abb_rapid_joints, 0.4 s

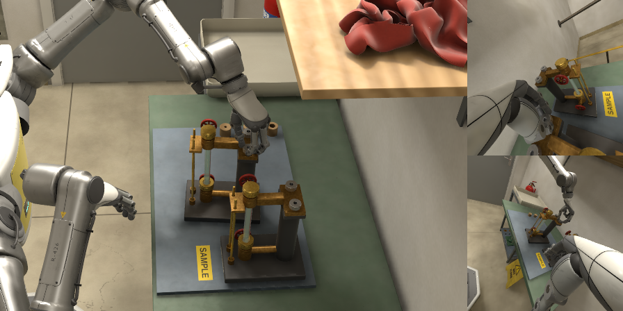R joints 43 89 15 132 -63 93 -153, 312 -261 298, 0 0 -100, 79 61 0, 104, tips 9 -10 133, 25 112 135, 7 113 135, -11 113 131. L joints 120 50 -99 99 111 -42 19, 667 -4 256, 1 0 -100, -62 79 -1, 17, tips 16 -36 133, 25 -66 135, 7 -72 135, -10 -43 65. Torso joints 631. Base. Camera 384 -1311 1472, 14 72 -68, 99 -14 5
T_ROB_R: MoveAbsJ [42.9,88.8,15.0,131.9,-63.4,92.9,-152.7], vmax, fine, tool0;
T_ROB_R: g_MoveTo 103.7;
T_ROB_R: Set_thumb [8.8,-10.0,133.1];
T_ROB_R: Set_index [24.9,112.3,134.9];
T_ROB_R: Set_middle [6.5,112.7,135.3];
T_ROB_R: Set_ring [-11.4,113.1,131.3];
T_ROB_L: MoveAbsJ [120.0,49.8,-99.2,99.2,110.9,-41.7,19.3], vmax, fine, tool0;
T_ROB_L: g_MoveTo 16.6;
T_ROB_L: Set_thumb [16.3,-36.5,133.1];
T_ROB_L: Set_index [25.4,-66.5,134.8];
T_ROB_L: Set_middle [7.2,-72.2,135.1];
T_ROB_L: Set_ring [-10.3,-43.3,65.3];
Set_torso [630.8];
Set_base [0.0,0.0,0.0];

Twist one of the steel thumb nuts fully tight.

T_ROB_R: MoveAbsJ [42.7,88.6,15.1,131.8,-63.5,93.0,-152.8], vmax, fine, tool0;
T_ROB_R: Set_thumb [8.8,-9.9,133.1];
T_ROB_R: Set_index [24.9,112.2,134.9];
T_ROB_L: MoveAbsJ [108.6,46.9,-81.5,86.2,126.4,-58.2,-21.7], vmax, fine, tool0;
T_ROB_L: g_MoveTo 0.5;
T_ROB_L: Set_thumb [19.5,-67.5,119.0];
T_ROB_L: Set_index [23.0,-51.1,129.2];
T_ROB_L: Set_middle [5.6,-54.8,128.0];
T_ROB_L: Set_ring [-10.8,-44.7,61.3];
